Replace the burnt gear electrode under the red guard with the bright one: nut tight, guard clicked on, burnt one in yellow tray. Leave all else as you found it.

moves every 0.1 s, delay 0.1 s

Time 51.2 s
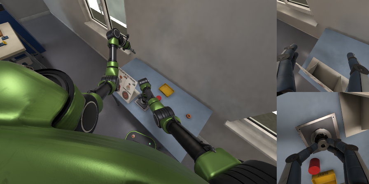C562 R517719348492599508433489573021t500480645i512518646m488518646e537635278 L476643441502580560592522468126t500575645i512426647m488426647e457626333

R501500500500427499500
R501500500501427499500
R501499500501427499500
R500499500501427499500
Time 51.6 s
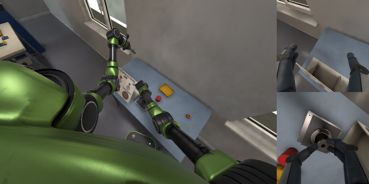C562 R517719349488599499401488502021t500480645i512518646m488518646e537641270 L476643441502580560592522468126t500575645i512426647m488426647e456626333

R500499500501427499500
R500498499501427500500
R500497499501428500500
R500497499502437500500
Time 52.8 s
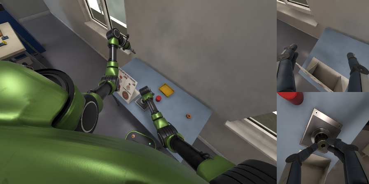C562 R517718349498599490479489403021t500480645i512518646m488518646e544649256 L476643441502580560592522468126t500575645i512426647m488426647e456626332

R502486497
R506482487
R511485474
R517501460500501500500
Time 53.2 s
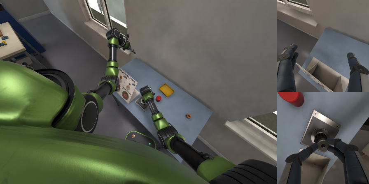C562 R519713346498599490479490403021t500480645i512518646m488518646e546651252 L476643441502580560592522468126t500575645i512426647m488426647e457626332

R521519451
R523534447500502500500
R522542447
R521545449500502500500
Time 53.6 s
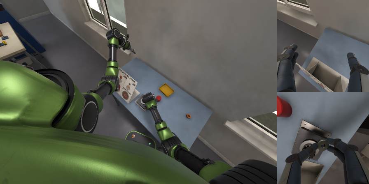C562 R525722330497599490477490403021t500480645i512518646m488518646e551655237 L476643441502580560592522468126t500575645i512426647m488426647e456626333

R520545454
R515541464
R510535476
R505527487
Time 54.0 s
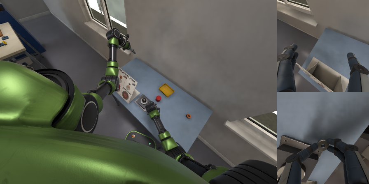C562 R530736318497599490476490404021t500480645i512518646m488518647e555657227 L476643441502580560592522468126t500575645i512426647m488426647e456626333

R503520493
hold
R501505498
hold
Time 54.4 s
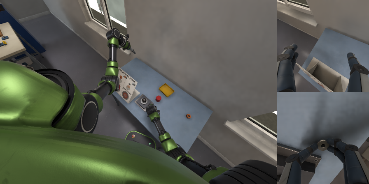C562 R531741317497599490476489404021t500480645i512518646m488518647e555657227 L476643441502580560592522468126t500575645i512426647m488426647e456626333

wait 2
Rt500511496i500492497m500491497
R500498499t500501500i500499500m500499500
Rt500498500i500501500m500501500
R500496499t500497500i500503500m500503500
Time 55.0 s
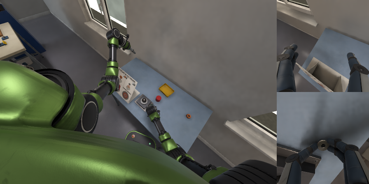C562 R531741317497599490476489403022t500479645i512518646m488518647e555657227 L476643441502580560592522468126t500575645i512426647m488426647e456626333

R500492499t500497500i500504500m500504500
R500485500500501500500t500493500i500509500m500510500
R497473506500502500500t500484500i500517500m500517500
R494463515501504499500t500486500
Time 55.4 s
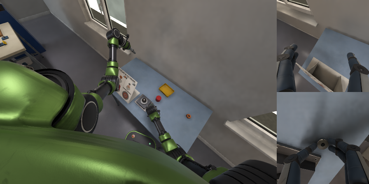C562 R531738317497599490476489404035t500473645i512525646m488525647e555657227 L476643441502580560592522468126t500575645i512426647m488426647e456626333

R488457528502507499500
R483456538502509499500
R479459547503511499500
R477463552503512499500
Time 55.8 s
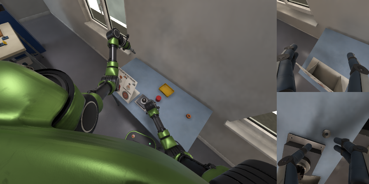C562 R528727324498600492470491405059t500461645i512537646m488537647e553656232 L476643442502580560592522468126t500575645i512426647m488426647e456626333

R477469552503513499500
R479475549503512499500
R483483537502509499500
R489489525502506499500
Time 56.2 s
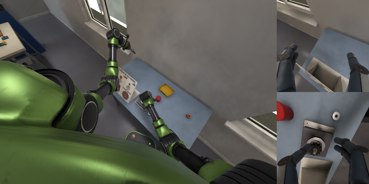C562 R520715343498600495456495411059t500461645i512537646m488538647e545651251 L476643441502580560592522468126t500575645i512426647m488426647e457626332

R494494514
R497496507501502500500
hold
hold
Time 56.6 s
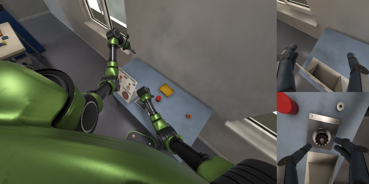C562 R517714348498600496452496412059t500461645i512537646m488538647e543649254 L476643441502580560592522468126t500575645i512426647m488426647e457626332

hold
hold
R500505499t500502500i500499500m500498500
R501512499t500507500i500495500m500495500
R501520499501501500500t500503500i500498500m500498500
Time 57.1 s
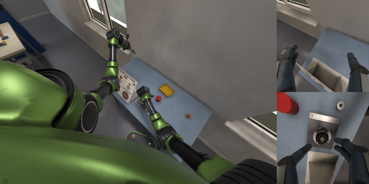C562 R517714348498600496452496413058t500462645i512537646m488537647e543649255 L476643441502580560592522468126t500575645i512426647m488426647e457626332

R501525498t500500501i500499500
R500525498t500498500i500501500m500501500
R500522498
R500514499
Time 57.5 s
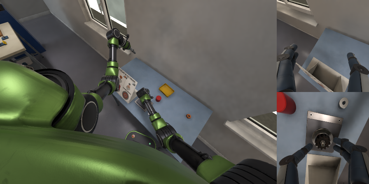C562 R517722348498600497451497413055t500463646i512535646m488535647e542649256 L476643441502580560592522468126t500575645i512426647m488426647e457626332

R501507499
hold
hold
hold
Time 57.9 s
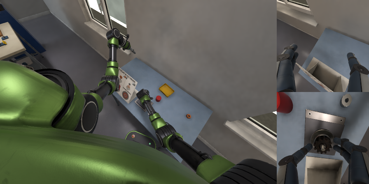C562 R517725349498600497451497413055t500463645i512535646m488535647e542648257 L476643441502580560592522468126t500575645i512426647m488426647e457626332

Rt500505500i500495500m500495500
hold
Rt500505500m500495500
Rt500505500i500495500m500495500
Rt500505500i500495500m500495500
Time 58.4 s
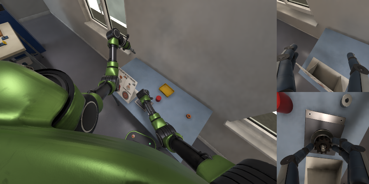C562 R517725349498600497451497413045t500469645i512531646m488530647e542648257 L476643441502580560592522468126t500575645i512426647m488426647e457626332

Rt500505500m500494500
Rt500499500i500495500m500494500
Rt500504499i500497499m500496499
Rt500513496i500491498m500491497
Rt500521493i500487496m500486495
R501497499t500516496i500490498m500489497
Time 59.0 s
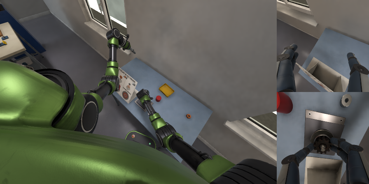C562 R517725349498600497451497413038t500472645i512527646m488526647e542648257 L476643441502580560592522468126t500575645i512426647m488426647e457626333

R501492499t500515496i500488497m500489497
R500485498
R500480498
R503473499
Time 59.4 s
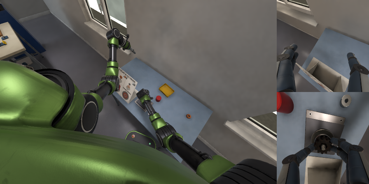C562 R517722348498600497451497413036t500473645i512528646m488525646e542649256 L476643441502580560592522468126t500575645i512426647m488426647e457626332

R507465502
R518461510
R533462519t500515496i500486496m500489497
R547466526t500517495i500484496m500487497
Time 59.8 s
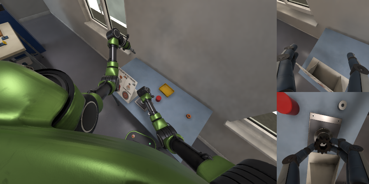C562 R520712350498600497451497413036t500473645i512528646m488525646e544649256 L476643441502580560592522468126t500575645i512426647m488426647e457626333

R555470530t500519494i500483495m500486496
R558471531t500520494i500482495m500485496
R558472532
R558471532
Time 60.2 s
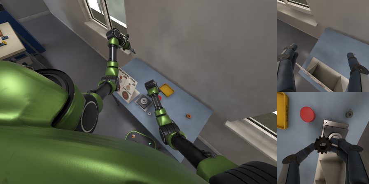C562 R537702360498600497451496413036t500474645i512528646m488525646e549647262 L476643441502580560592522468126t500575645i512426647m488426647e456626332

R558472532
R558471532
R558471532
R559471532
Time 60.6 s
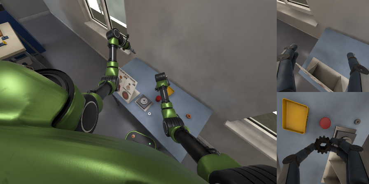C562 R556694371498600497451496413035t500474645i512528646m488525646e554642272 L476643441502580560592522468126t500575645i512426647m488426647e456626332

R559471531
R557472530
R553473528
R545477524
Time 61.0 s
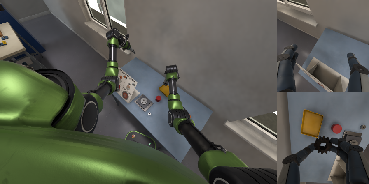C562 R574685381498600497451496413035t500474645i512528646m488525646e562634282 L476643441502580560592522468126t500575645i512426647m488426647e456626332

R534482517
R522488510
hold
R505496501
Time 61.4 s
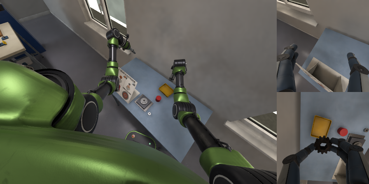C562 R584680387498600497451496413035t500474645i512528646m488525646e565628287 L475643441502580560592522468126t500575645i512426647m488426647e456626332

hold
hold
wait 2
R500502498e501500503 L501501498e501501502
R500507498e501505503 L500507498e501506502
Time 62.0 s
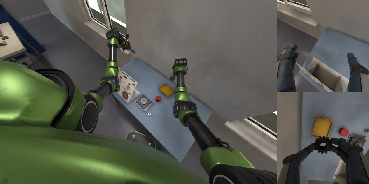C562 R585680388498600497451497413035t500474645i512528646m488525646e566628288 L475643441502580560592522468126t500575645i512426647m488426647e456627332

R500514498i500481494e501513503 L500514498e501513502
R501521498e501519503 L500521498e501520502
R501528498e501523503 L501528498e501525501
R501532498e501524503 L501532498e501527500
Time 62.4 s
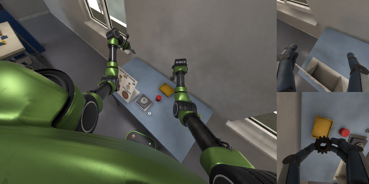C562 R585680388498600497451497413035t500474645i512528646m488525646e566628288 L475643441502580560592522468126t500575645i512426647m488426647e456627332

R501529498e501524503 L501530498e501526501
R500527498e501524503 L501527498e501525501
R500525498e501524503 L500525498e501525502
R500526498e501524503 L500526498e501525502
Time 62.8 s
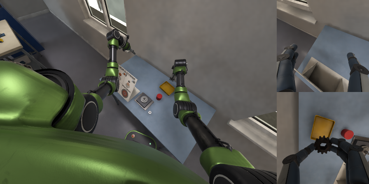C562 R585682388498600497451497413035t500474645i512528646m488525646e566629288 L475645441502580560592522468126t500575645i512426647m488426647e456628331

R500525498e501524503 L500525498e501525502
R501526498e501524503 L501526498e501525502
R501524498e501524503 L501524498e501525502
R501525498e501524503 L501525498e501525502
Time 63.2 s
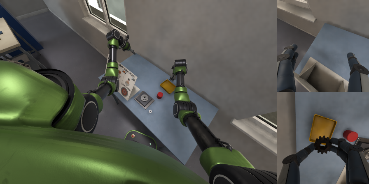C562 R585682388498600497451497413035t500474645i512528646m488525646e566628288 L475645441502580560592522468126t500575645i512426647m488426647e456627332

R500525498e501524503 L501525498e501525502
R500525498e501524503 L500525498e501525502
R500526499e501524503 L500526498e500525502
R500525499e501524503 L500525499e500525502
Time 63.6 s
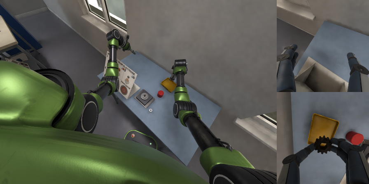C562 R585682388498600497451497413035t500474645i512528646m488525646e566629288 L475645441502580560592522468126t500575645i512426647m488426647e456628332

R501526499e501524503 L501526499e501525502
R501525498e501524503 L501525499e501525502
R501523498e501524503 L501523498e501525502
R500517498e501523503 L500518498e501522503
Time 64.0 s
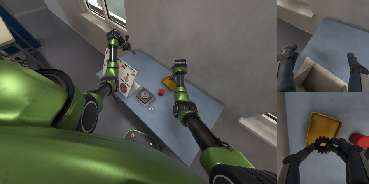C562 R585682388498600497451497413035t500474645i512528646m488525646e566629288 L476645441502580560592522468126t500575645i512426647m488426647e456628332

R500510498e501515503 L500510498e501515503
hold
hold
hold
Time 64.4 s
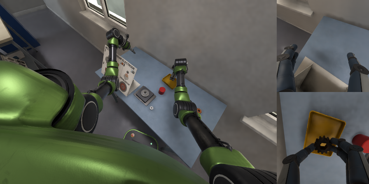C562 R585680388498600497451497413035t500474645i512528646m488525646e566628288 L475643441502580560592522468126t500575645i512426647m488426647e456626332

hold
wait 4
R501500498
R501504498
R501511497
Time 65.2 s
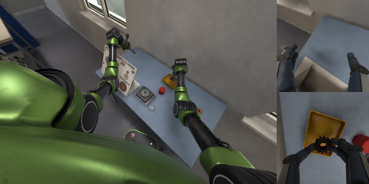C562 R585680388498600497451497413035t500474645i512528646m488525646e566628288 L475643441502580560592522468126t500575645i512426647m488426647e456626332

R502521497
R502530497
R502531497
R501527498
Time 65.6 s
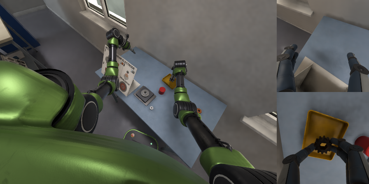C562 R586686388498600497451497413035t500474645i512528646m488525646e566628288 L475643441502580560592522468126t500575645i512426647m488426647e456626332

R501520498
R500515498
R500509498
hold
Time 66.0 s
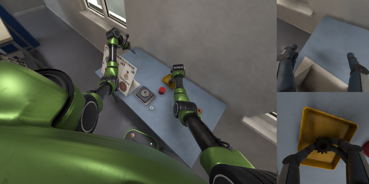C562 R586694387498600497451497413035t500474645i512528646m488525646e566628288 L475643441502580560592522468126t500575645i512426647m488426647e456626332

hold
hold
Rt500514496i500485496m500489497
Rt500505499i500495499m500496499
R500498499t500499500i500501500m500501500
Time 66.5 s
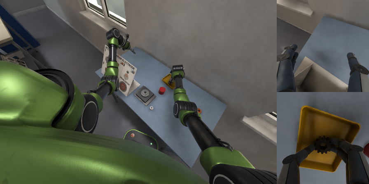C562 R586695388498600497451497413036t500473645i512528646m488525646e566628288 L475643441502580560592522468126t500575645i512426647m488426647e456626332

R501497499t500498500i500502500m500502500
R501497499t500497500i500503500m500503500
R501495498t500497500i500504500m500504500
R500490498t500494500i500506500m500508500
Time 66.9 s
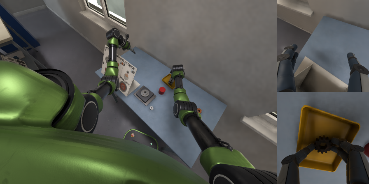C562 R586695388498600497451497413042t500470645i512531646m488528646e566628288 L475643441502580560592522468126t500575645i512426647m488426647e456626332

R500484497t500496500i500504500m500506500
R503471494500501500500i500502500
R507462488500502500500
R517466472500504500500
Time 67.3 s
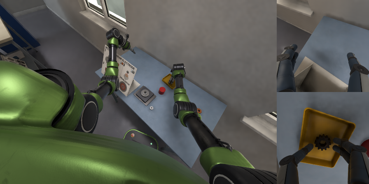C562 R586689387498600497450497413051t500466645i512535646m488534646e566630286 L475643441502580560592522468126t500575645i512426647m488426647e456626332

R526478456499506500500
R533491444499507501500t500499500
R536499439499508501500
R536511440499508500500
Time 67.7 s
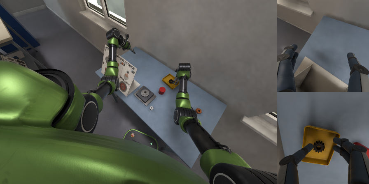C562 R594681374498600498445497417052t500466645i512535646m488534646e569639274 L475643441502580560592522468126t500575645i512426647m488426647e456626332

R534522442499507500500
R531535448499506500500
R529543452500506500500
R526549456500506500500
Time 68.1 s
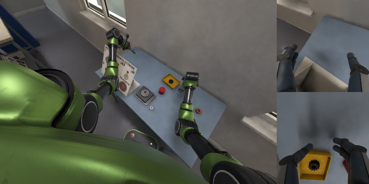C562 R605689356497600497439496421052t500465645i512535646m488534646e570647261 L475643441502580560592522468126t500575645i512426647m488426647e456626333

R525551457500506500500
R523550460500505500500
R521556458497505501500
R503502501500500500500t500498502i500502502
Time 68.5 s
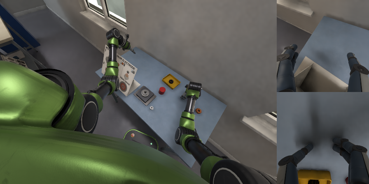C562 R614697348499600502434501425049t500465644i512531644m488531644e572651254 L476643442503580560592521468126t500575645i512426647m488426647e458626334

R502503506500499501500t500499503i500505504m500505503 B500500500
Ri500506504m500506503
R500503506t500498503i500506504m500506503
Ri500504503m500504502
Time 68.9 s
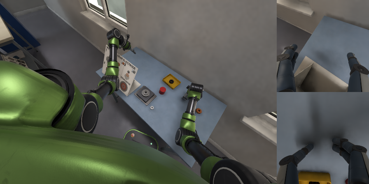C562 R614696347499600502434500425052t500467645i512536646m488536646e571650254 L476643442502580560592522468126t500575645i512426647m488426647e457626334

Ri500501502m500501501
R497504499t500496501i500499501m500500501
R498504499i500499501m500499500
R498503499
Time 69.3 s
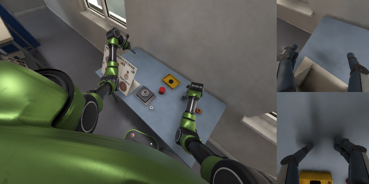C562 R613696348499600501434500425055t500464647i512536647m488537648e570650254 L476643442502580560592522468126t500575645i512426647m488426647e456626333

R499502499t500498500i500499501m500498500
R499501499i500499500m500498499 L501499499
R499500499t500499499
R499499499i500499500
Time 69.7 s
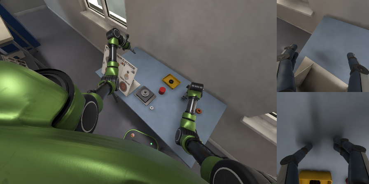C562 R613696347498600501434500425055t500463647i512535648m488535647e570650253 L476643442502580560592522468126t500575645i512426647m488426647e456626333

R500497499t500500499i500499500
R500492499t500501500
R500483498t500501500
R501471497500501500500i500500499
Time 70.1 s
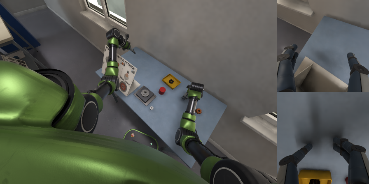C562 R613695347498600502434500425054t500463646i512535647m488535647e570650253 L475643441502580560592522468126t500575645i512426647m488426647e456626333

R506466488500502500500
R514470474499505500500
R522481459499508501500
R527490449498510501500
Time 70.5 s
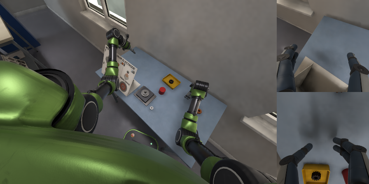C562 R616685340498600501431500428054t500464646i512534647m488535647e570651250 L475643441502580560592522468126t500575645i512426647m488426647e456626333

R529497444498511501500
R530500443498511501500
R529502445498510501500
R526502449498509500500
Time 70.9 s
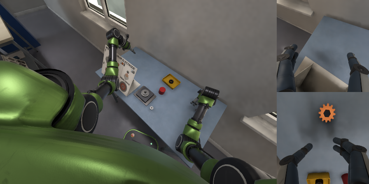C562 R626684323497600500423498436054t500464646i512535647m488535647e570654242 L475643441502580560592522468126t500575645i512426647m488426647e456626333

R522501458498508500500
R516501469498506500500
R510500481499504500500
R505500489 L500499499
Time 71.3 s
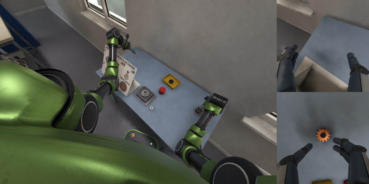C562 R632685312496600499418496442054t500464646i512535647m488535647e569655237 L475643441502580560592522468126t500575645i512426647m488426647e456626333

R503499494
hold
hold
hold
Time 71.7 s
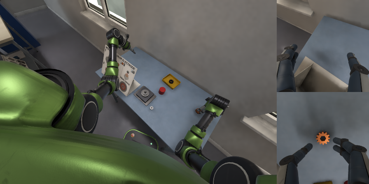C562 R633685310497600498418496443054t500464646i512535647m488535647e569655236 L475643441502580560592522468126t500575645i512426647m488426647e456626333

R500500499
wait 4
R500505498500505500500t500499500i500501500m500501500
R500512497500511500500
R499520497500517500500
R499525496500521500500i500501500m500501500
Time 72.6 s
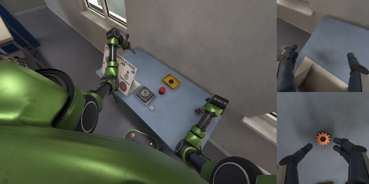C562 R633687310497600499414496449055t500463646i512535646m488535647e568655236 L475643441502580560592522468126t500575645i512426647m488426647e456626333

R499525496500521500500
R500522496500518500500
R500514498500512500500
hold
